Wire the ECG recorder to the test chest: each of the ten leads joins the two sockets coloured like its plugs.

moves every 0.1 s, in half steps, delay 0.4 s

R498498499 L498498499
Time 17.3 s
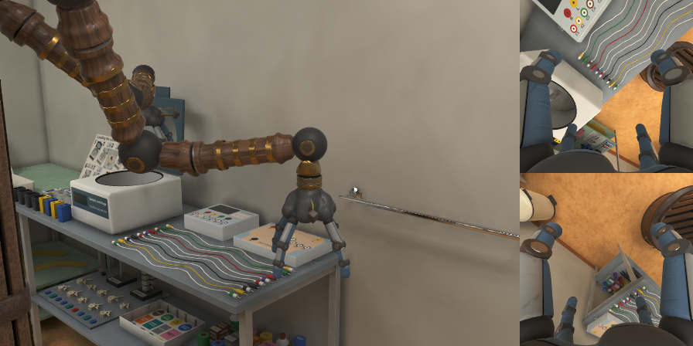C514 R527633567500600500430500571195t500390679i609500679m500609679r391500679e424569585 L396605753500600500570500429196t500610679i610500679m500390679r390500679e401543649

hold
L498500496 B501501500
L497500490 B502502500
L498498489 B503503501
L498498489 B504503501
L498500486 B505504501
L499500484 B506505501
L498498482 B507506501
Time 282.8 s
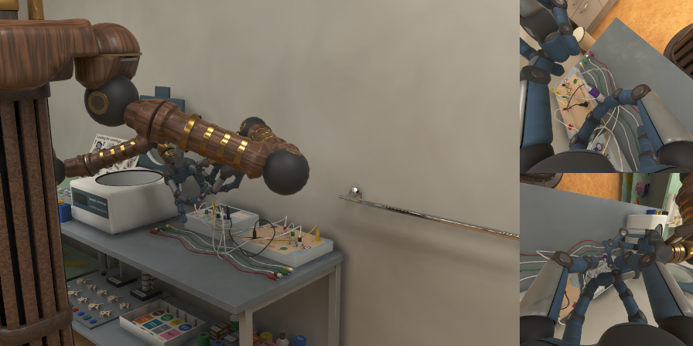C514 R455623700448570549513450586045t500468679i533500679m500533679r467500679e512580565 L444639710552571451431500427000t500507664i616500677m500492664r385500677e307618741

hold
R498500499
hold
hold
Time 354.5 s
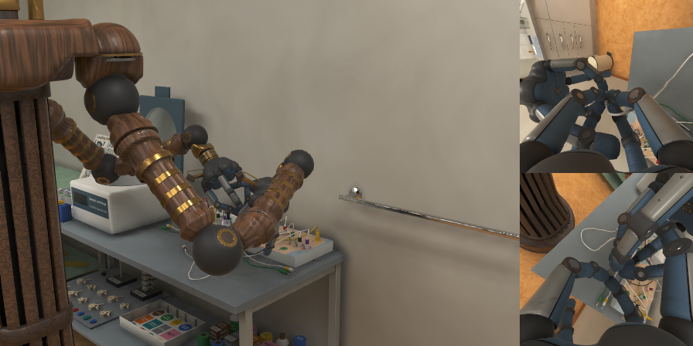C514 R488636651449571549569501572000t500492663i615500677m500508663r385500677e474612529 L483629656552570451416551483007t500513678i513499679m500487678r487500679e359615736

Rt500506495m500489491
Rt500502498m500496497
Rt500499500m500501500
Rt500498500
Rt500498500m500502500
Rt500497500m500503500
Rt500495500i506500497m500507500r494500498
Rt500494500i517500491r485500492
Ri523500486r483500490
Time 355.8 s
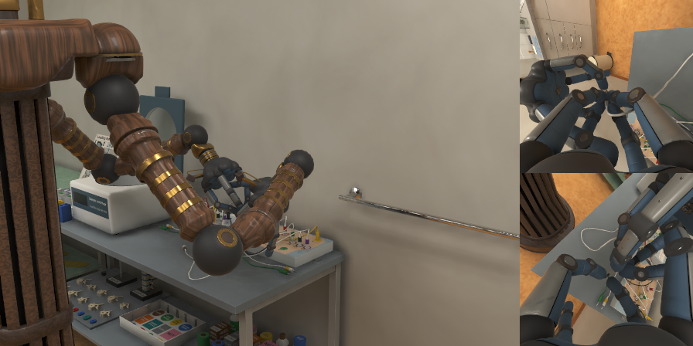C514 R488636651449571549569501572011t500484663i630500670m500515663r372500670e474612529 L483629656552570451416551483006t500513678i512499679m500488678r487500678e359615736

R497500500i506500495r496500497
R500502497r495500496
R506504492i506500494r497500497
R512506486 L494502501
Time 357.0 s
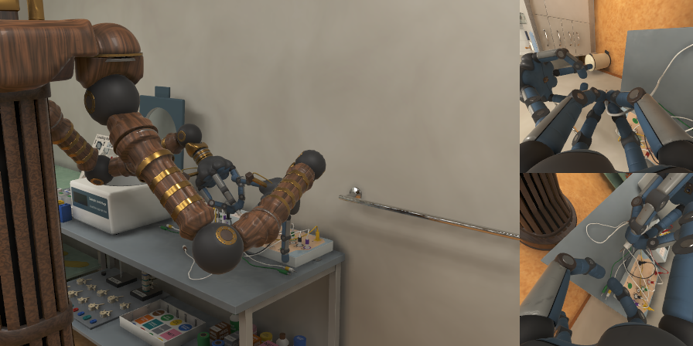C514 R498633642449571549569500572012t500484663i646500658m500516663r357500660e475608526 L476629666553571454415548477006t500513678i512499679m500488678r487500678e349617738

R462476551528460474500 L470512630497442535500e494480523
R457472558534456470500 L470512630497440535500e502476526
R456470559532456469500 L471512631497440535500e509472526
R460472553530460472500 L471512631499440533500e513468526
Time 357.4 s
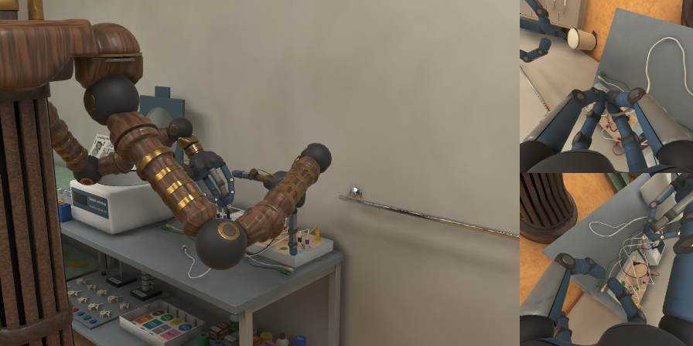C514 R497628644449571549558487580012t500484663i646500658m500516663r357500660e477607527 L467632693551582472422530446006t500513678i512499679m500488678r487500678e341616741

R469480537521472481500 L472512630500440534500e519464528
R478486524514482488500 L472510630500440534500e525460527
R489492512509492494500 L472510630499442533500e528458527
R495496504504498498500 L473514628499442533500e531452529
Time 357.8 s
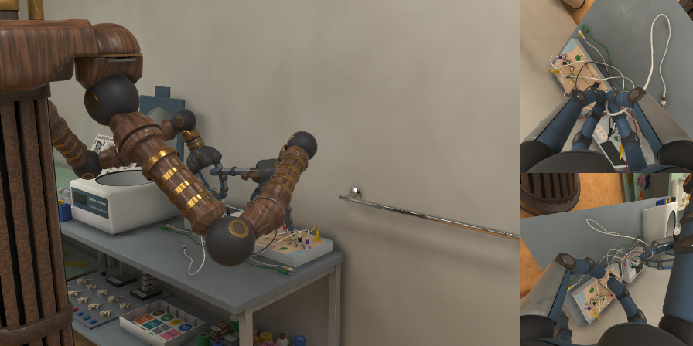C514 R489622657449571548523457587012t500484663i646500658m500516663r357500660e482608535 L461636722537592489448511415006t500513678i512499679m500488678r487500678e340612746

L474520616498448530500e524434542
L479528600499456526500e517422549
L484544572500468517500e512452528
L490556539501482508500e509494501
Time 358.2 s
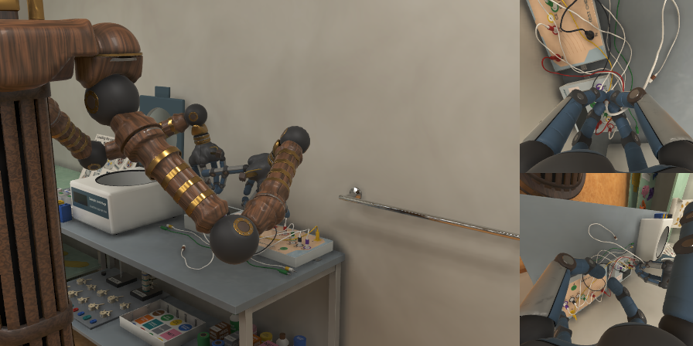C514 R486621660449571549513450586012t500484663i646500658m500516663r357500660e482609537 L454639751515599498488500401006t500513678i512499679m500488678r487500678e345603752

L494558513502492504500e505514489
L496550502
L498532499
L498516499
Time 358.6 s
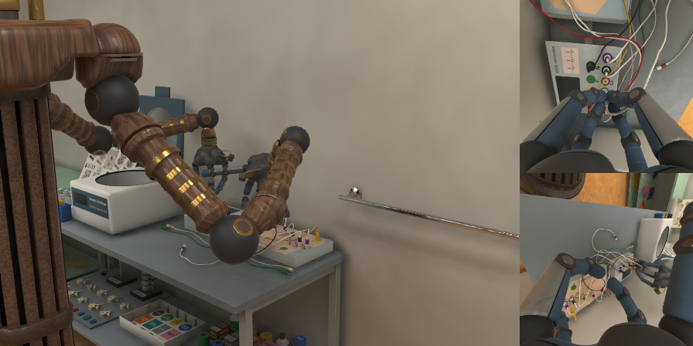C514 R486621660449571549513450586012t500484663i646500658m500516663r357500660e482609537 L451649767501600499512499401006t500513678i512499679m500488678r487500678e347594758

hold
hold
hold
hold
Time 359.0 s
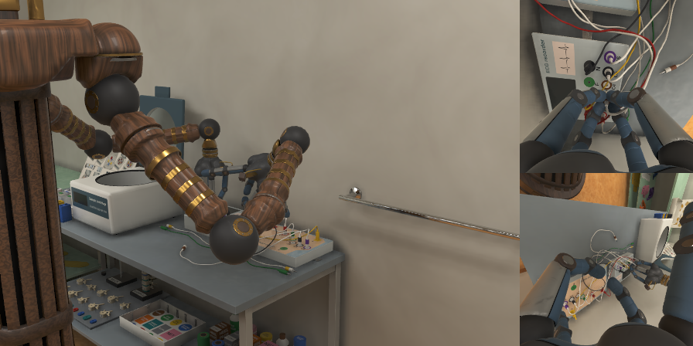C514 R486621660449571549513450586012t500484663i646500658m500516663r357500660e482609537 L451657767500600500513500401006t500513678i512499679m500488678r487500678e347597756

L497500498
L497502498
L498506499
L498510499
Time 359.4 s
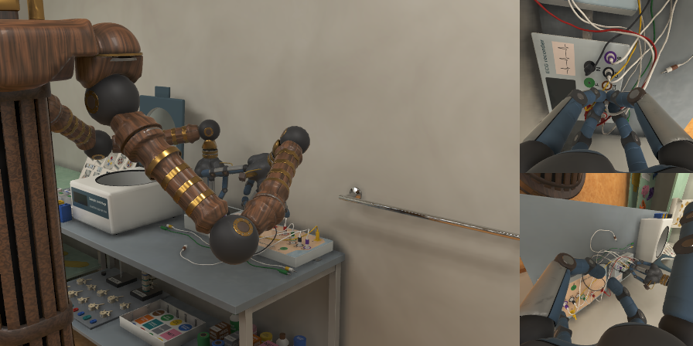C514 R486621660449571549513450586012t500484663i646500658m500516663r357500660e482609537 L451657767500600500513500401006t500513678i512499679m500488678r487500678e347597756

L496516499
L496520499
L497520500
L497520500
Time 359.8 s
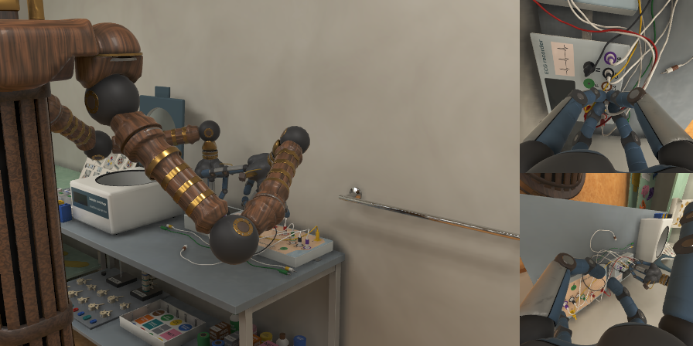C514 R486621660449571549513450586012t500484663i646500658m500516663r357500660e482609537 L451659767500600500513500401006t500513678i512499679m500488678r487500678e347597756

L498522499
L498524499
L497526500e502504497
L496526499e501504498
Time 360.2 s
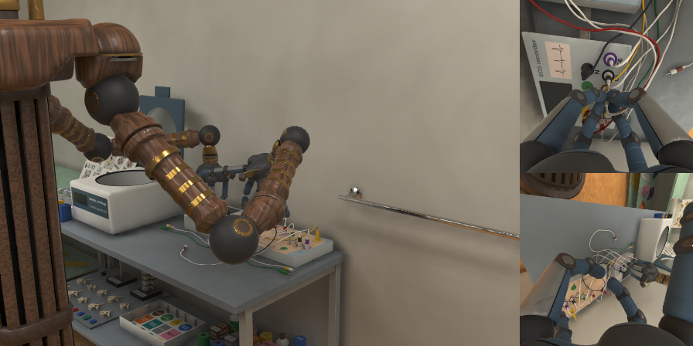C514 R486621660449571549513450586012t500484663i646500658m500516663r357500660e482609537 L451663767500600500513500401006t500513678i512499679m500488678r487500678e347599754

L496528499
L497528500
L497530500
L497532500
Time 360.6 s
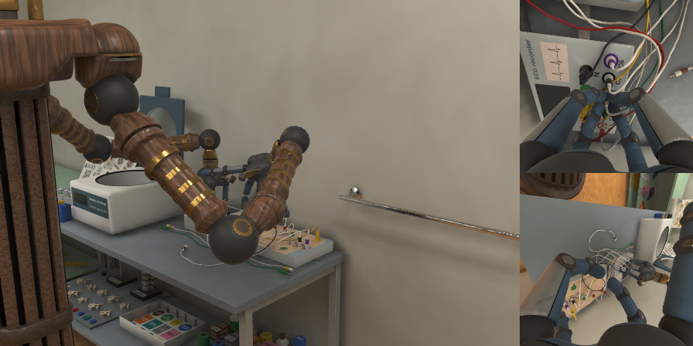C514 R486621660449571549513450586012t500484663i646500658m500516663r357500660e482609537 L451667767500600500513500401005t500513678i512499679m500488678r487500678e347600754

hold
hold
L496522499t500468475i454501458m500544460r546500459
L496514499t500483487i473501479m500526480r528500479
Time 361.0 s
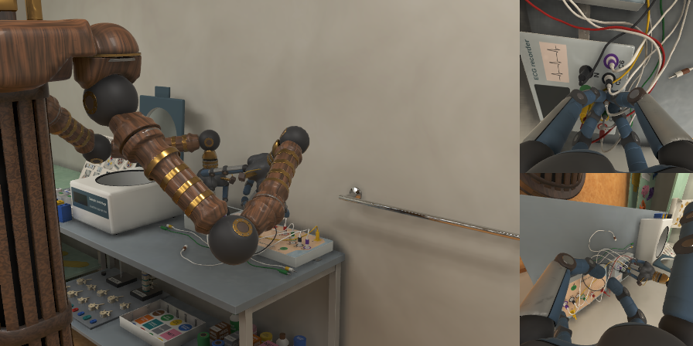C514 R486621660449571549513450586012t500484663i646500658m500516663r357500660e483609537 L451667767501600500513500401005t500513678i512499678m500488678r487500678e347600754

L496508499t500501498i498501496m500501497r502500496
L496502499t500507501i508500500m500491501r492500500
L497500498t500508502i509500501m500490502r491500501
Lt500507502i509500502m501490503r492500502
L496496499t500503501i504500501m501491503r496500502
